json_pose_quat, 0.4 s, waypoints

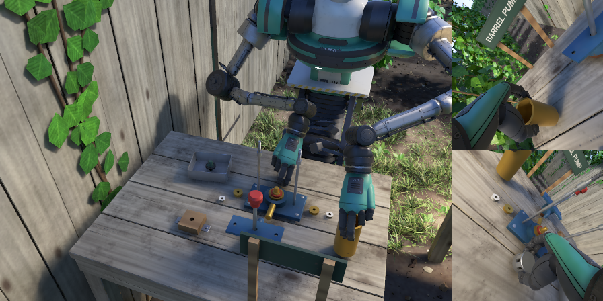R 397 -56 25, -1 -20 -98, 100 0 -1, 36, tips 15 21 124, 25 73 125, 6 72 125, -10 41 59, -21 40 53. L 607 156 107, -1 19 -98, -100 0 1, 49, tips 15 -13 124, 24 -78 126, 7 -77 125, -11 -43 56, -22 -41 51. Base. Camera 1278 115 833, -72 -30 -62, -36 93 -3
{"right": {"position": [0.397, -0.056, 0.025], "rotation": [0.067, 0.702, 0.705, -0.073], "gripper": 0.036, "thumb": [0.015, 0.021, 0.124], "index": [0.025, 0.073, 0.125], "middle": [0.006, 0.072, 0.125], "ring": [-0.010, 0.041, 0.059], "little": [-0.021, 0.040, 0.053]}, "left": {"position": [0.607, 0.156, 0.107], "rotation": [0.063, -0.705, 0.703, 0.071], "gripper": 0.049, "thumb": [0.015, -0.013, 0.124], "index": [0.024, -0.078, 0.126], "middle": [0.007, -0.077, 0.125], "ring": [-0.011, -0.043, 0.056], "little": [-0.022, -0.041, 0.051]}, "base": [0.000, 0.000, 0.000]}

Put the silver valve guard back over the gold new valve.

{"right": {"position": [0.401, -0.056, 0.079], "gripper": 0.022, "thumb": [0.016, 0.040, 0.120], "index": [0.023, 0.063, 0.123], "middle": [0.006, 0.062, 0.122], "ring": [-0.010, 0.042, 0.056], "little": [-0.022, 0.042, 0.051]}, "left": {"position": [0.607, 0.156, 0.109], "gripper": 0.034, "thumb": [0.017, -0.049, 0.114], "index": [0.022, -0.060, 0.122], "middle": [0.006, -0.059, 0.119], "little": [-0.021, -0.041, 0.051]}}
